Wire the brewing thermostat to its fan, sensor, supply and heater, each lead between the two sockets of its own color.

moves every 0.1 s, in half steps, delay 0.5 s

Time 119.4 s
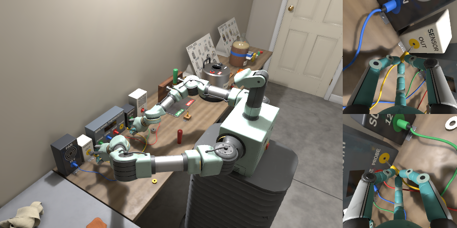C536 R452760559445574539561567458009t500480647i509502645m492501645e538688573 L416760502443573538440432541009t500520646i509498644m491498644e468685419

hold
R506496503 L506496503
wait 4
R501496504 L500496502498502500500e498494512
R497496506498498500500e498502498 L495496503498502498500e497492518
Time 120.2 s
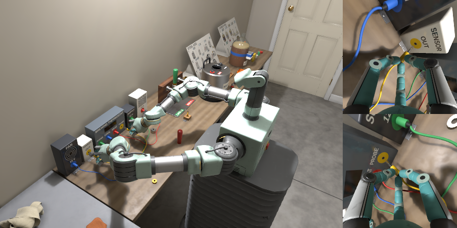C536 R452761559444574538561567458009t500480647i509502645m492501645e538689573 L416761502443573539440432541009t500520646i509498644m491498644e468686419

R492498509498496500500e500510500 L491496507496502497500
R488498512e502512500 L486498510
R485498514e500516498 L484496511498502498500
R485496514e497510493 L484496511
R488496510 L488496508
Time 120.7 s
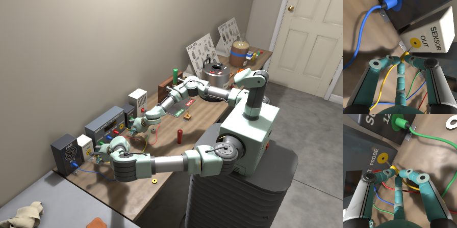C536 R452761559444574538561568458009t500480647i509502645m492501645e538689574 L416761502444573539440432541009t500520646i509498644m491498644e468686419

R491496507 L493498507
hold
hold
hold
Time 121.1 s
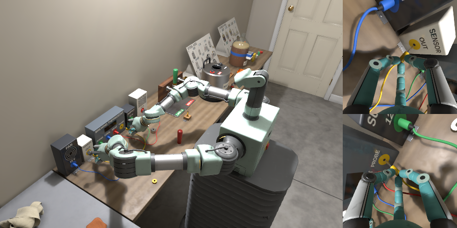C536 R450761561444574537562567459009t500480647i509502645m492501645e538690574 L414761504445574538439433543009t500520646i509498644m491498644e468685422

L502496500
hold
hold
R500496502 L500496502
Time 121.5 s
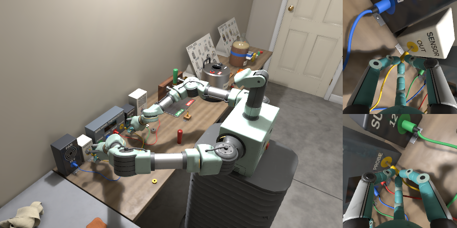C536 R448761562444574537562567459009t500480647i509501645m492501645e538690573 L412761505446575538439433543009t500520646i509498644m491498644e467685424

R497496504 L497494506
R491496507 L492494509
R488496508 L490494510
R486494510 L488494512
R484494511 L484492513
R481494515 L482492513
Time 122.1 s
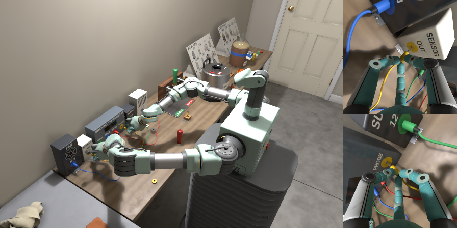C536 R448761562444574537562567459009t500480647i509501645m492501645e538690573 L411761505446575538439433543009t500520646i509498644m491498644e467685424

R481494517 L481492515
R481494517 L479492515
R481494519 L479492517
R476494520i488495494m511494493 L477492518
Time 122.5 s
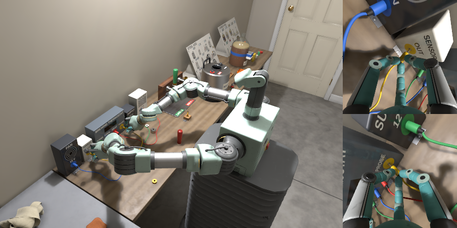C536 R446761563444574537562567459009t500480647i509502646m492502645e537691572 L410761506446575538439434543009t500520646i508497644m491498644e467685426

R476494520 L477492518i490506494m511506494
R479494519m512493493 L479492517
R483492515 L482492513m510506494
R490496512i488493493m511491493 L488494508i490508494m510508494
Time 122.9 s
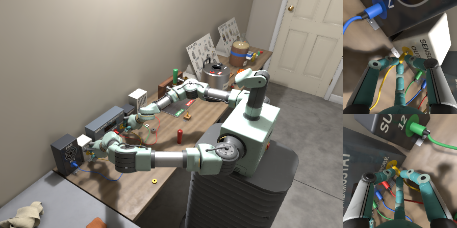C536 R443760564444575536562566459010t500480647i509504646m492504645e537692571 L407761508446575538439434543011t500520646i508494644m491495645e467685428

R499498508 L497498504
R506502503 L504500501
R508502501 L509500497
R508500501
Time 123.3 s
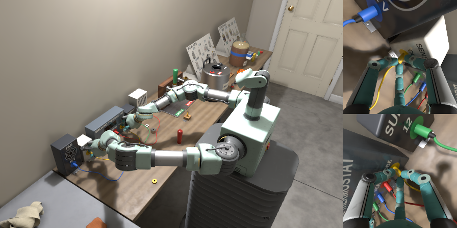C536 R441760566445575536563566459011t500480647i509506646m493506646e536693569 L405760509446575538438434543013t500520646i508491645m491493645e467685431

hold
hold
hold
Ri489497494
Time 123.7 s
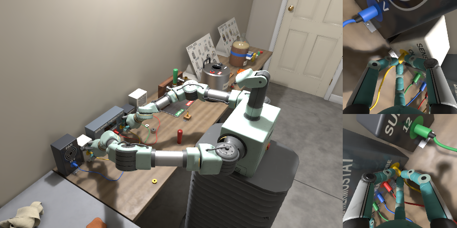C536 R442761565444575536562566459010t500480647i509505646m492504645e536693569 L405761509446575538439434543012t500520646i508493644m491494645e467686431

Ri487496494
Ri503505500m495506500 Lt500501500i509494502m492493502
Rt500492500i518514501m481515501 Lt500510500i521487502m480486502
R502494502t500487500i526519500m473520500 L502494502t500513500i527484502m474482502
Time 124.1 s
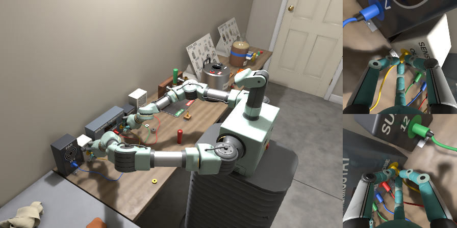C536 R442761565444575536562567459009t500480647i509502645m492502645e536693570 L406761509446575538439434543010t500520646i508495644m491497644e467686430

Ri521514501m479514501 Li517490501m483489501
Ri508505500m492505500 Li505497500m494497500
Rt500496500i500499501m501499501 Lt500507501i498501500m501502500
R504496501t500496500 L504494501t500507501i497502500m503502500
R506494501t500496500i498498500m502498500e498506498 L504492499t500507502e501494508
R509490497e500498500 L509488497t500508502
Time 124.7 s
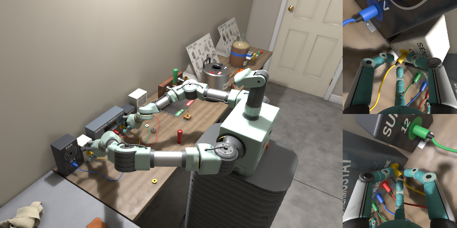C536 R442761566444574537562567459036t500473647i521513646m478513646e536693570 L406761509446575538439434543039t500526646i524486646m476486646e467686429

R515482492t500496501m501499500e501488504 L513478494
R524474488 L522472488t500507502
R538462480t500500501 L536460480
R547450473t500502500 L547450473t500502501
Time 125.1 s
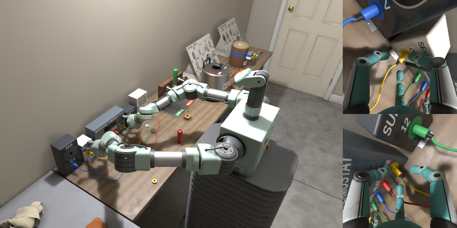C536 R442761566444574537562567459052t500469646i530518647m470518646e536693570 L406761509446575538439434543050t500530645i530482646m470483646e467686429

R558436467 L558434467t500497499
R563424462 L565424462t500495499
R569412461 L570412459e518440440
R570406459 L570406459
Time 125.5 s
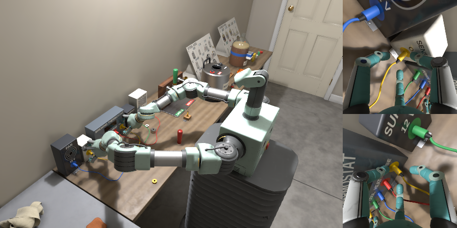C536 R443759565444574537562567459052t500465647i529517646m471517646e537690571 L407759508446575539439433543052t500536647i528483646m472483646e467683428

R567408461 L567408461
R563416466 L561416464
R549434474 L549434472
R536452482 L536452482
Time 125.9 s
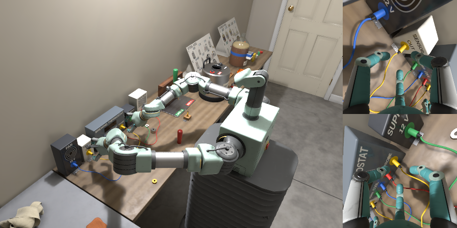C536 R451751560444574537562567459050t500467647i529517646m472517647e539682575 L415750503445574538439433543051t500535647i528483646m472483646e468678419

L522472490
R511486496
hold
hold
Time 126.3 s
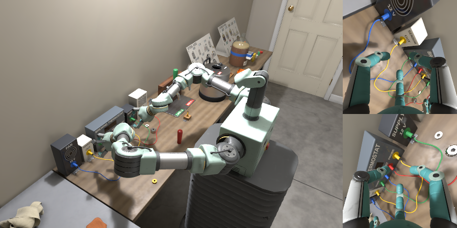C536 R461737554444574537562567459050t500467647i529517646m472517647e543670578 L425737497445574539439433543050t500533647i528483646m472483646e472668409

hold
hold
hold
hold
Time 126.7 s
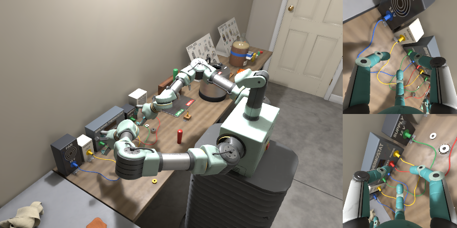C536 R465731551444574537562567459050t500467647i529517646m472517647e544665578 L429731494446575538439433543050t500533647i528483646m472483646e474665405

hold
hold
hold
hold
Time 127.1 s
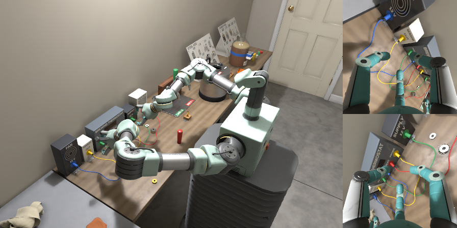C536 R465731551444574537562567459050t500467647i529517646m472517647e544664578 L429731494446575538439433543050t500533647i528483646m472483646e474665405

hold
hold
hold
hold
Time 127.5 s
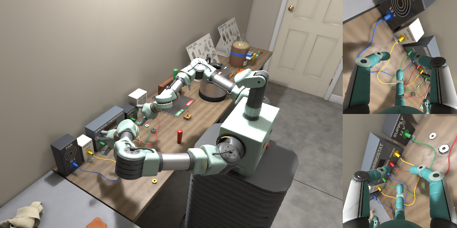C536 R465731551444574537562567459050t500467647i529517646m472517647e544664578 L429731494446575538439433543050t500533647i528483646m472483646e474665405

done
